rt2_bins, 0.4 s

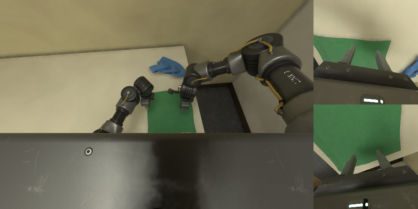R 447 -158 241, 7 -3 -100, 99 -8 7, 59. L 463 55 240, 7 -3 -100, 99 -7 7, 59. Base. Head 0 66. Camera 109 0 996, 41 0 -91, 0 -100 0

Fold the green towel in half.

0 127 106 110 133 140 155 118 103 112 110 133 140 153 118 128 128 128 128 128
